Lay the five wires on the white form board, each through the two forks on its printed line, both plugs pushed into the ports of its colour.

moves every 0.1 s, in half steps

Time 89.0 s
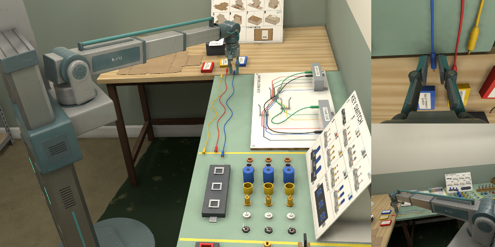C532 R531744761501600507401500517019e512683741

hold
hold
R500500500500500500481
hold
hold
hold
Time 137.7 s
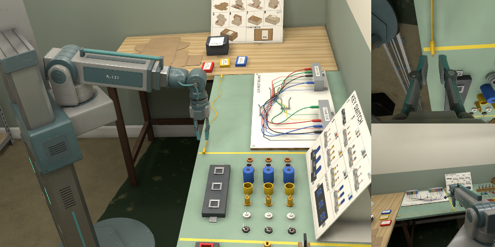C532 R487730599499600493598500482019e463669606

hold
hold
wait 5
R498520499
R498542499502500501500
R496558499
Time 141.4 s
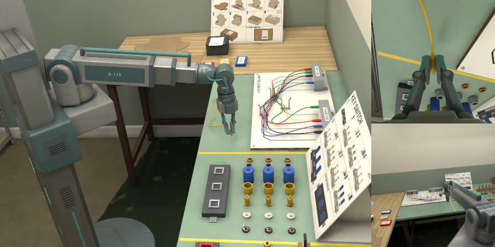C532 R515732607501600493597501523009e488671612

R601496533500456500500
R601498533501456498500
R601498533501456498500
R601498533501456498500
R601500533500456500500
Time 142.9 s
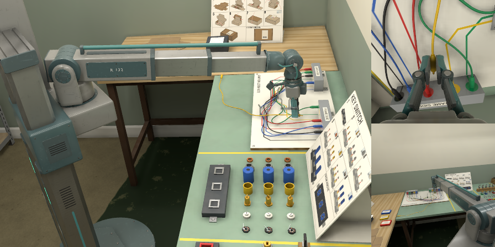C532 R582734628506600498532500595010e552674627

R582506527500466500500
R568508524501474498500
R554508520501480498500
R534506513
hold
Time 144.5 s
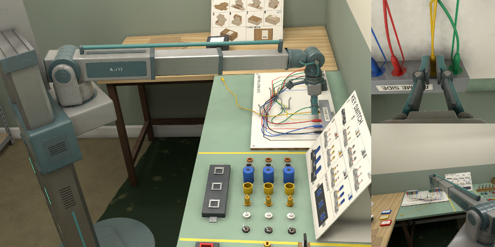C532 R600735631505600499516500599009e573675630

hold
hold
R513500498
R504500499
R498500499
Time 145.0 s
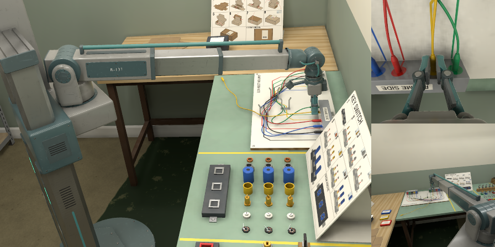C532 R600735631506600499516500599009e573675630

R496500499
R494500498
hold
hold
R494500498500500500510
hold
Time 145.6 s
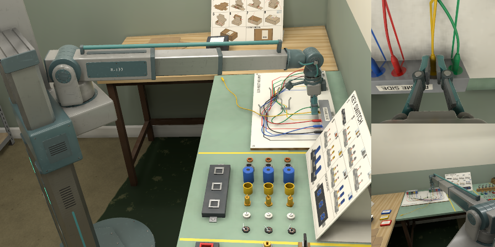C532 R600735631507600499516500599009e571675630

hold
hold
hold
hold
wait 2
R499478502
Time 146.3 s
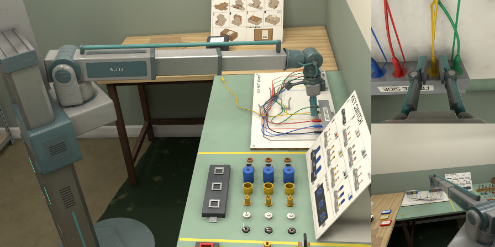C532 R599735631507600499516500599020e571675630

R492458506499496502500
R463446522499486502500
R432452539499474502500
R409462554501464503500
R397470559501460504500
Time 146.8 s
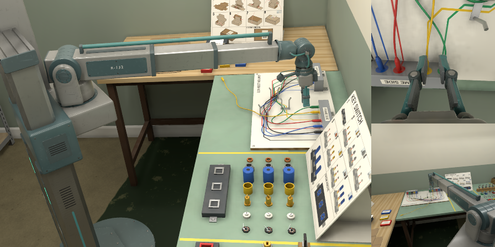C532 R590726637506600500503500600020e562667635

R394476560501458504500
R393482562499458504500
R393484562499458504500
R391486563499456504500
R391486561499456504500
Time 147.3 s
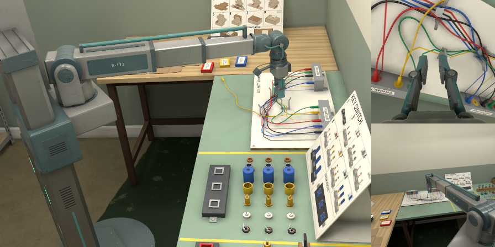C532 R567721651503600501470500596020e540663646

R393488562499458504500
R393492562499458504500
R393494562499458504500
R393494564499458504500
R393494562499458504500
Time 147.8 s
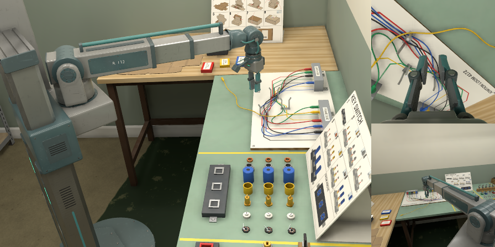C532 R543719665500600500441500581020e519661659

R396496561499458504500
R399496557499460504500
R417498548499468504500
R438498534499476502500
R466500520499486502500
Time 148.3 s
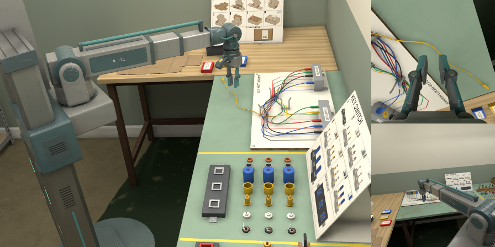C532 R524718677499600499422500563020e501660669

hold
hold
hold
R498502520501494498500
R494508544503484499500
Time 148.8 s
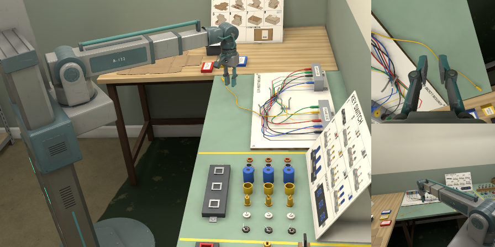C532 R521718680499600499418500558020e499660671

R489514578503472497500
R485520603505464497500
R482522620505458497500
R482524627507456498500
R481524628507456498500
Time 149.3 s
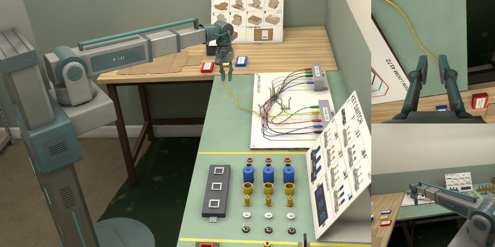C532 R518723704500600502405500532020e496664688

R481522628509456499500
R481522628509456499500
R480522626509456499500
R482524625509456499500
R482522618508458501500
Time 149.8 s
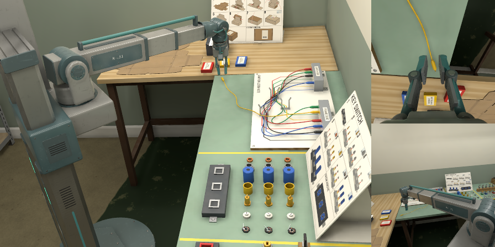C532 R514728732500600508400500499020e495668710

R486518601506466500500
R488514574504474499500
R494508542
R496502518502494501500
hold
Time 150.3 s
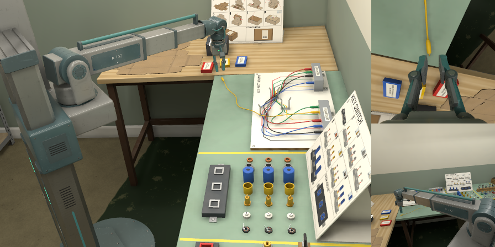C532 R513730745499600510401500484020e495671723

hold
R500500500
R502504501
R506520502500498500500
R512540502
R514556502
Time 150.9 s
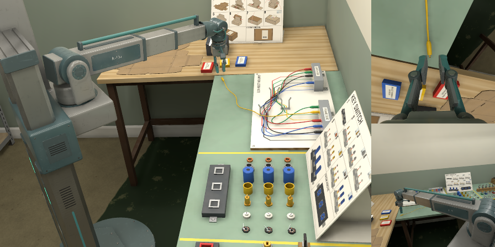C532 R514733745498599510401500483020e496674723

R514562502
R509558503
R504548501500498500500
R502532501
R500514500
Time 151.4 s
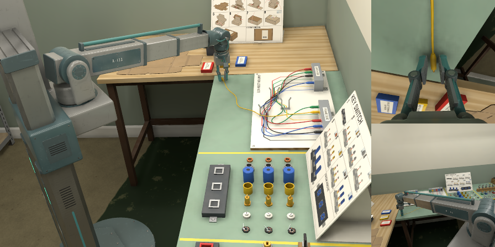C532 R516745745498599510402500482020e498684724

hold
hold
R500500500500500500490
R500500500500500500490
R500500500500500500481
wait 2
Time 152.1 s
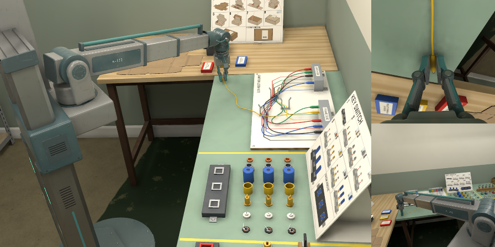C532 R516745745498599510402500482011e498684724

hold
hold
hold
hold
hold
R496472492
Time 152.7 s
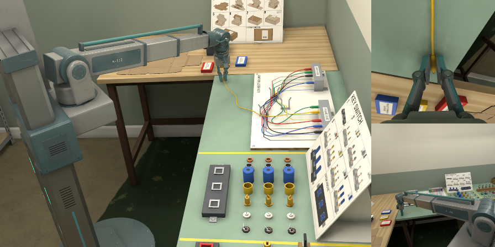C532 R516745745498599510402500482010e498684724

R494442481500502500500
R486412460500504500500
R480398441500506500500
R473396422499508502500
R470398412499510502500
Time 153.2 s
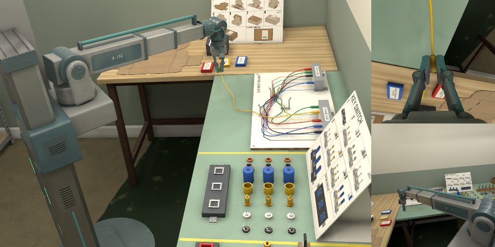C532 R512725734498599510401500486010e493669715

R469400408499512502500
R469402408500512500500
R469404408500512500500
R469404408500512500500
R469404408499512502500
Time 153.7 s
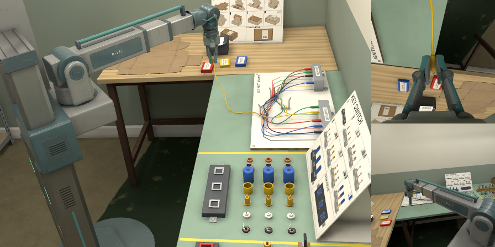C532 R504703713499599511400500495010e485650695

R469404408499510502500
R469404408499510502500
R469402408497512501500
R471400410497512501500
R473396415498512499500
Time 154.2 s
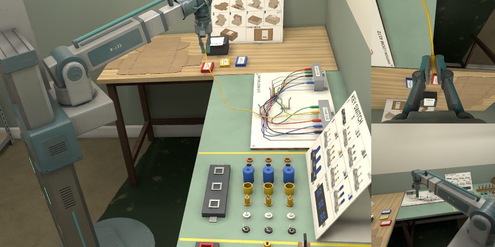C532 R497681693499599511400499504010e477631677

R478392421500512500500
R483386431497512501500
R497380453497512501500
R512380483497510501500
R533398528498508499500
